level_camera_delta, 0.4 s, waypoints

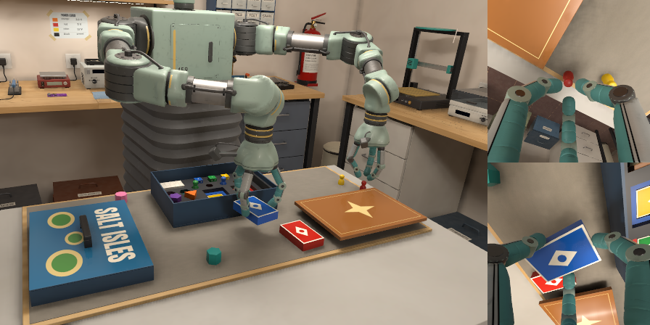R 46 418 844, -1 100 -1, 38 1 92, 65, tips 0 -41 146, 35 20 146, -35 21 146. L 377 438 1112, 0 100 0, -100 0 0, 20, tips 0 18 146, 15 -9 147, -15 -9 146. Base. Camera 501, 2 36 93, 100 -6 0

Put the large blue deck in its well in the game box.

R455462569504514499485t500504499i495498499m504496499 L500501500499500500499i500500500m500500500 B500500500
